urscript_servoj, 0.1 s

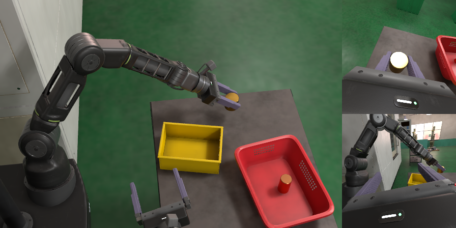R joints -107 -53 -95 119 17 56 75, 397 -14 269, -16 98 -7, 97 17 15, 110. L joints -2 28 -27 100 95 12 67, 698 382 100, 78 1 -63, 2 -100 0, 47. Torso joints 581. Camera 411 -655 1356, 4 62 -78, 99 -10 -3
servoj([-1.8742, -0.9202, -1.6582, 2.0826, 0.2911, 0.9794, 1.3022]) # right
rq_move(0) # right
servoj([-0.0364, 0.4900, -0.4790, 1.7424, 1.6516, 0.2149, 1.1684]) # left
rq_move(147) # left
set_torso([0.581])

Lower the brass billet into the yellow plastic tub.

servoj([-1.8740, -0.9204, -1.6589, 2.0827, 0.2904, 0.9784, 1.3018]) # right
servoj([-0.0987, 0.3539, -0.4617, 1.8869, 1.6378, 0.1797, 1.1226]) # left
rq_move(170) # left
